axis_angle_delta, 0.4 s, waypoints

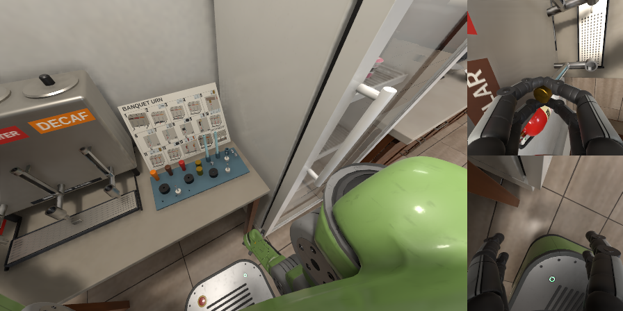R 225 -234 322, -3 -15 -99, -89 -45 9, 126, tips 18 -74 147, 18 74 147, -18 74 147, -18 -74 147. L 582 556 1047, 45 3 -89, -88 14 -45, 0, tips 19 3 143, 18 -8 145, -18 -4 144, -18 4 144. Base. Head -26 50. Camera 102 -30 1404, 58 -28 -77, -43 -90 0

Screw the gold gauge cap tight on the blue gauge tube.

right position: 0.0 0.0 0.0; rotation: 0.99 -0.05 -0.14 0.1; thumb: 0.0 0.0 0.0; index: 0.0 0.0 0.0; middle: 0.0 0.0 0.0; ring: 0.0 0.0 0.0
left position: 0.0 -0.2 0.1; rotation: 0.45 0.02 -0.89 52.5; thumb: -0.1 -0.7 -0.3; index: 0.0 1.7 -0.7; middle: 0.0 1.3 -0.7; ring: 0.0 -1.3 -0.5
base: 0.0 0.0 0.0
